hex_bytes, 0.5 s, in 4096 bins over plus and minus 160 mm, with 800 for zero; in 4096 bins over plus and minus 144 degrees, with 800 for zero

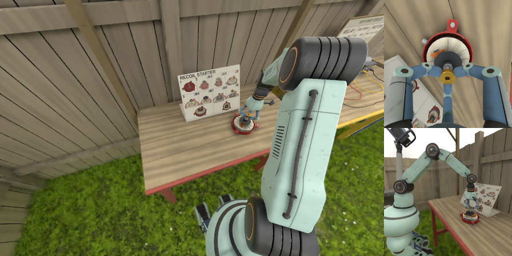R 343 592 527, 0 100 1, -56 0 -83, 25, tips 0 -21 132, 17 10 131, -17 9 132. Base. Camera 1492, 0 81 59, 100 0 0

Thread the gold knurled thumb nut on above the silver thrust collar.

8067FF815800800800EE98008008008008008008037F37F4800800800
